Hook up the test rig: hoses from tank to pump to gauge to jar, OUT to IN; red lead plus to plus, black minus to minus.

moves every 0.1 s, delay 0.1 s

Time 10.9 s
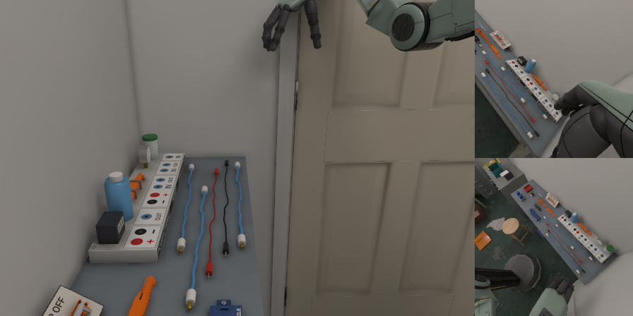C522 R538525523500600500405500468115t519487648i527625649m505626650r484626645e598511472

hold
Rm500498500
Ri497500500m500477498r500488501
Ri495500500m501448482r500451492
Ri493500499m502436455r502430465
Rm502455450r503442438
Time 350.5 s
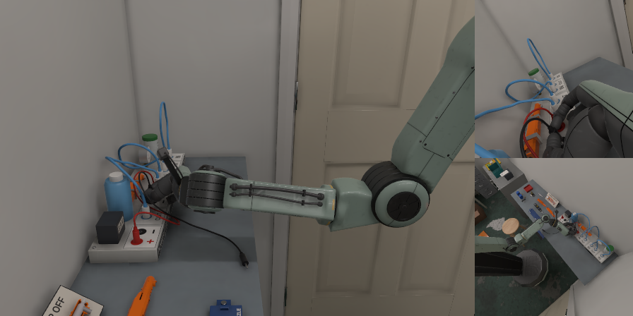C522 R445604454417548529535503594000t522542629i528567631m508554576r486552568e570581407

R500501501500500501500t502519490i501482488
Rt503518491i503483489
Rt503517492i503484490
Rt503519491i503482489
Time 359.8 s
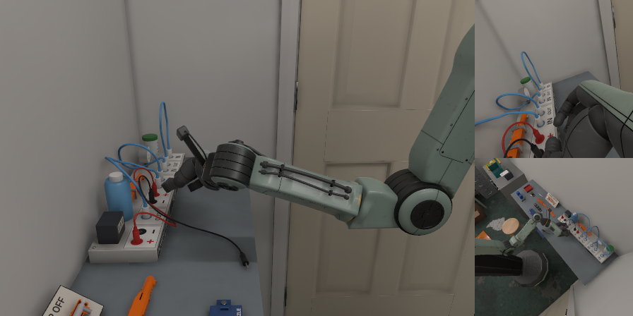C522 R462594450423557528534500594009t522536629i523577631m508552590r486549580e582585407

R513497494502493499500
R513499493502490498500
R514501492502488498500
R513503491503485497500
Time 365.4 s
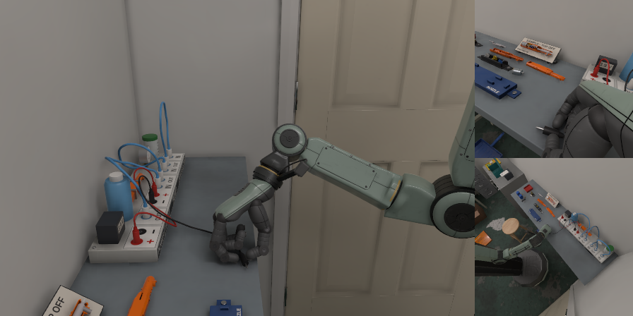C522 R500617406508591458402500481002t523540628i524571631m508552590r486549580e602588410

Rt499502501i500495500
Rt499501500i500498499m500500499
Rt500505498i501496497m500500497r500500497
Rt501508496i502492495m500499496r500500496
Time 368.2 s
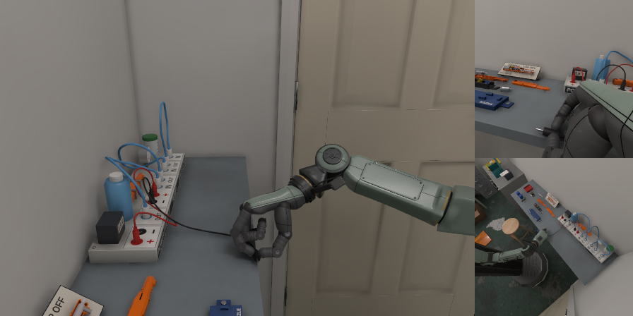C522 R506617408476581446403474505001t522541628i524567631m508554577r486551568e624587400

R500502500m500500504r500499503
R500503500m500500503
R500504500
R500504500r500500501
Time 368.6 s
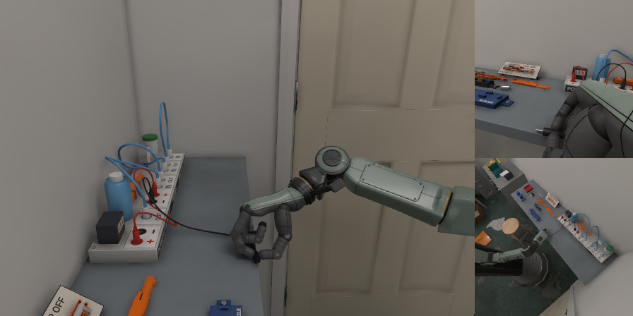C522 R506617408476581446404474505000t523541628i525568631m508553581r487550572e624587400

R500504500t500501500m500500501
Rr500500502
R499504500i500498500m500500501
Rm500500501
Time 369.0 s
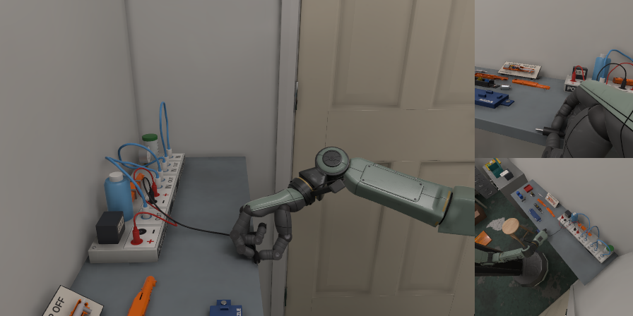C522 R506618408476581446404474505000t523541628i525568630m508553582r486550573e623587400

Ri500498499
R500503500m500500501r500499501
Rt500503500i501496499m500500502
Rt500509497i502491496m500500501
R500503500t501515493i503485492m500500498r500501498
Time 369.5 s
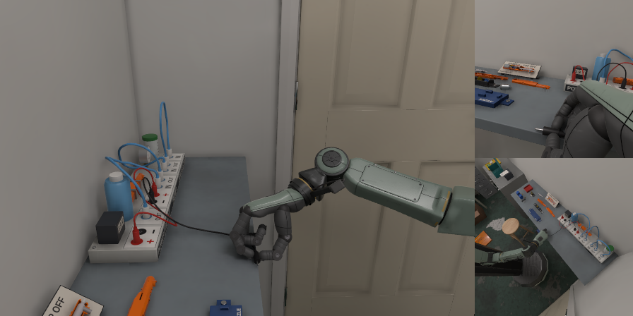C522 R506618408476581446404474505000t523541628i525567630m508553584r487549575e623587400

Rt501518491i503482489m500500496r500501497
Rr500501497
R500500500t502518491m500500496r500501497
R499496500r500501497
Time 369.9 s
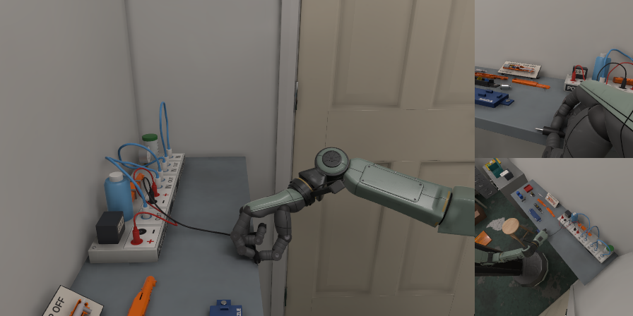C522 R506618408476581446403474505000t522541628i526566630m508553580r486550571e624587400

R498492500t502519490m500501497r500501497
R496488500t502515493i502486493m500501497r500501497
R493486501504499502500t502511495i501490495m500501497r500501497
R491485503508498503500t501509496i501492496m500501498
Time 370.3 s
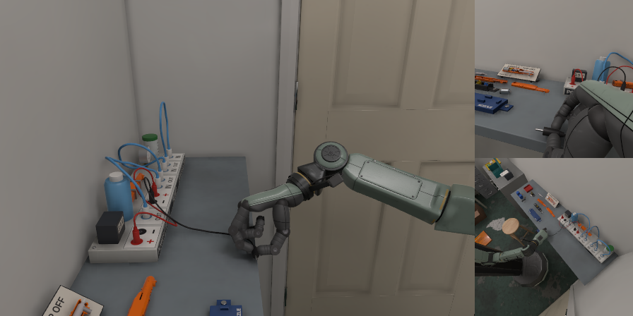C522 R504613408475582448404473503000t522541629i525566630m508554576r486552567e622588401

R488481505510497504500
R486480506512497504500r500500501
R485481506514497504500
R484483505515496505500
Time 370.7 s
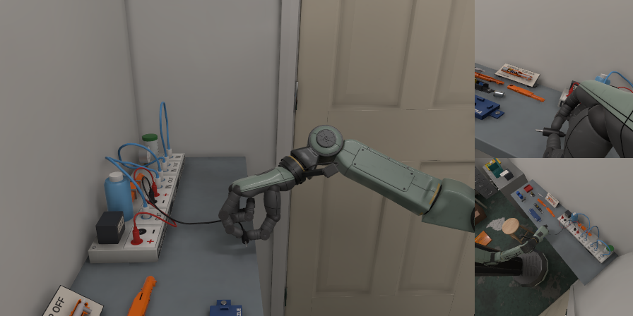C522 R498605411472589463405468494000t521541629i525566630m508554575r486552567e617588404

R483485506516495506500
R482486506516495506500
R483489506516496506500
R484490506516496506500
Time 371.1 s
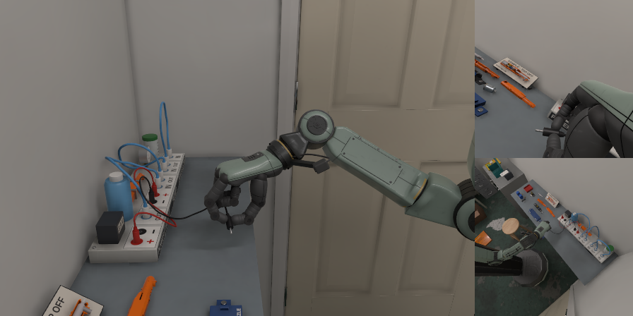C522 R490599415466593483409463478000t521541629i525566630m508554575r486552567e611589407

R485490505515496505500t502511495i502490495m500500501
R485491505515497505500t502509496i502492496
R484492506515496506500
R484491506515496506500
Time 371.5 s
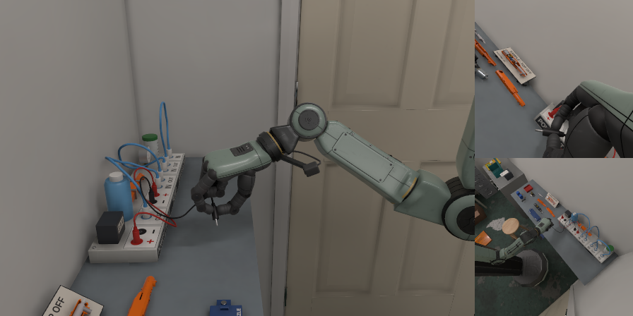C522 R483595418459591503414463464000t522541629i526566630m508554576r486552567e605589409

R484492505515496505500t502510495i501491495
R484492505516496505500t502509496i501491496
R483494504516496505500
R482495503515496506500t501511495i501490495
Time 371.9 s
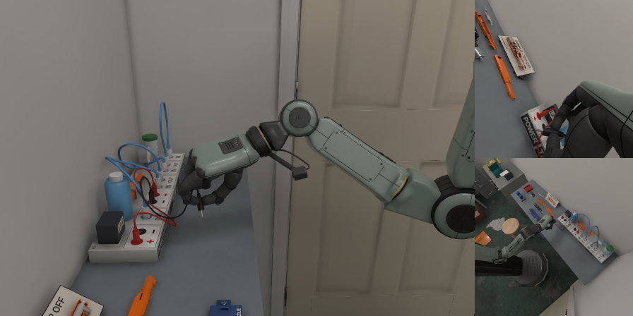C522 R475592421452585522420467450000t522541629i526566631m508554576r486552567e600588410

R481495502515496506500t501510495i501491495
R481497502515496505500t502512494i502489493
R480498501515496505500t502510495i502491495
R480499500515496505500t502512494i502489494
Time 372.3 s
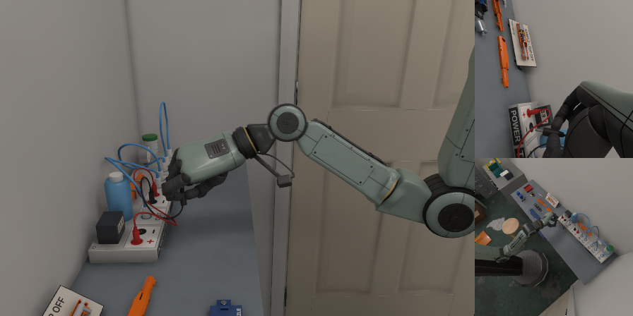C522 R466590423444574537425474439000t522541629i525566630m508554576r486552567e596588410

R479500500515496506500t502514493i502487493
R479500500515496506500t502516492i503486492
R479500500514496505500t502518491i503484490
R480500499513497505500t503519490i504483489
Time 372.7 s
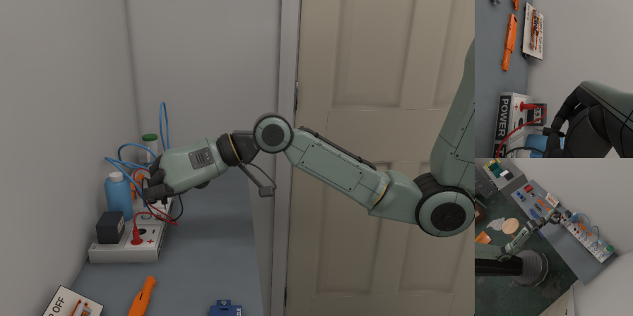C522 R456589423436559549431484429000t522541629i525566630m508554576r486552567e592587410

R480502499512497504500t503517491i504484491
R481504497509497503500t503519490i503483490
R483506496506498503500t502516492i503486492m500500499
R487508496504499502500t502513494i502489494r500500499
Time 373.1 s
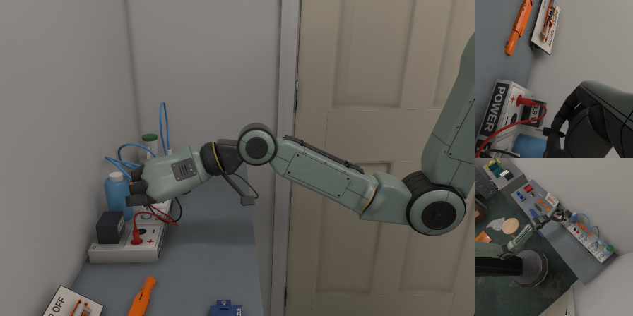C522 R447590422431549554434491425000t522541629i525566630m508554575r486552567e587586409

R493511497503499501500t502514493i502488493
R497512499t502510495i502491495
R500513500t502509496i502492496
R500513500m500500501r500500501
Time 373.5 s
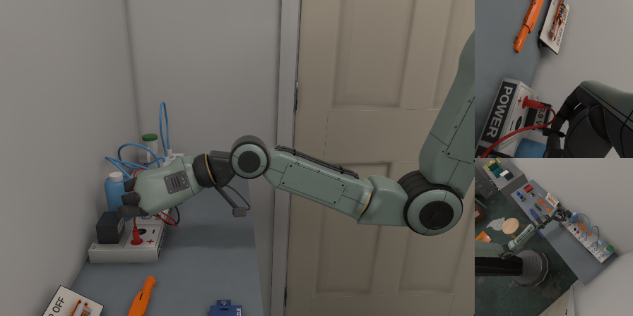C522 R445595422431546555435492424000t522541629i525566630m508554575r486552566e587586409

R500512500
R500509500
R501505500
hold
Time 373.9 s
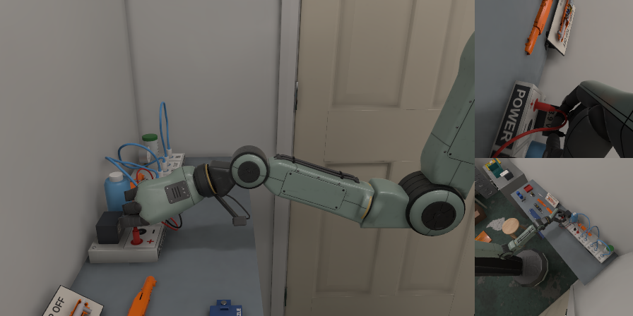C522 R445599422431546555435492424000t522541629i526566631m508554576r486552567e588586409

R500500500
hold
hold
hold
R499501501495500501500
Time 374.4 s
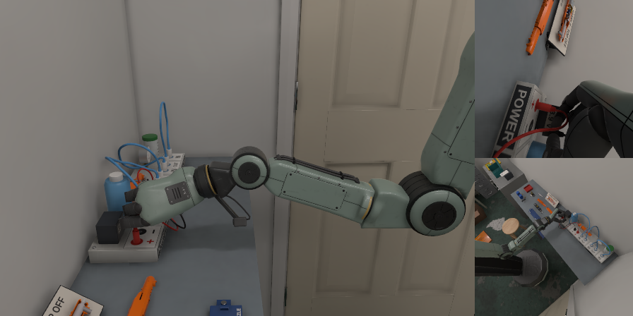C522 R445599422431546555435492424000t522541629i526566631m508554576r486552567e588586409

R498502501491500502500
R498503501494500501500
R499504500
hold
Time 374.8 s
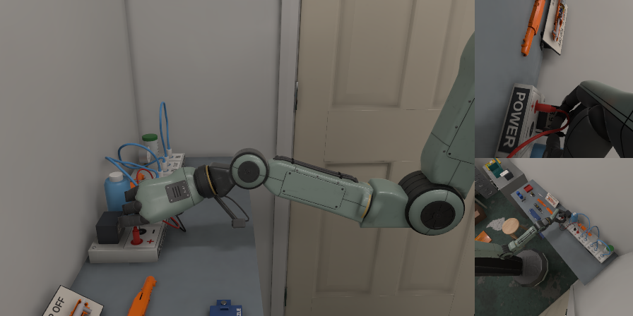C522 R445601422430550551435485425000t522541629i526566631m508554576r486552567e587586410

hold
hold
R502500500
R503499500
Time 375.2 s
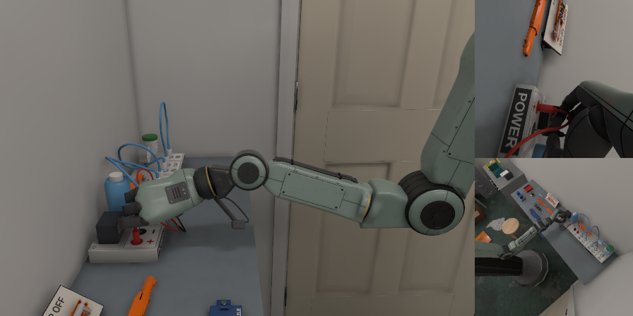C522 R445601422430550551435485425000t522541629i526566631m508554576r486552567e588586410

R502500500
R500501500
hold
R500502500
